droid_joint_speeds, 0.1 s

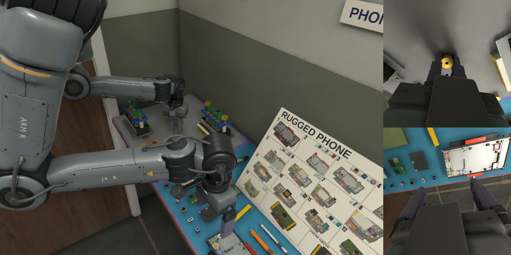R joints -29 -9 17 124 7 -94 -27, 240 -330 926, 0 0 -100, 0 -100 0, 94. L joints -2 -6 -12 82 36 -79 21, 399 172 816, 0 1 -100, 70 -71 0, 24. Torso joints 606. Base. Camera 0 -640 1497, 40 69 -60, 86 -51 -2

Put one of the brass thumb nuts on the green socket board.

[0.00, 0.00, -0.01, 0.00, 0.00, 0.00, 0.01, 0.00, -0.03, 0.16, -0.15, 0.29, 0.14, -0.28, -0.01, 0.80, 0.000, 0.000, 0.000, 0.00]
